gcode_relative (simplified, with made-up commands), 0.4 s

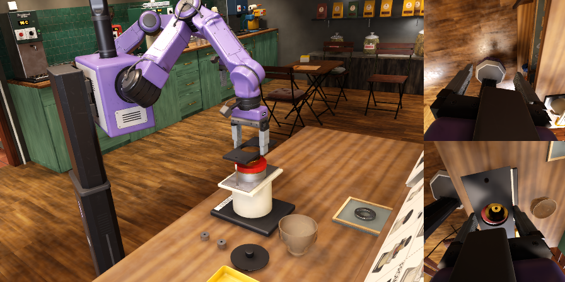R 270 -534 222, 0 0 -100, 34 -94 0, 79. L 586 35 254, 0 0 -100, 0 -100 0, 94. Base. Camera -288 -1295 633, 46 81 -38, 85 -52 -8

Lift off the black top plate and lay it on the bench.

T1 G91 G1 X71.7 Y56.4 Z-1.2 A0.0 B0.0 C0.0 S69.2
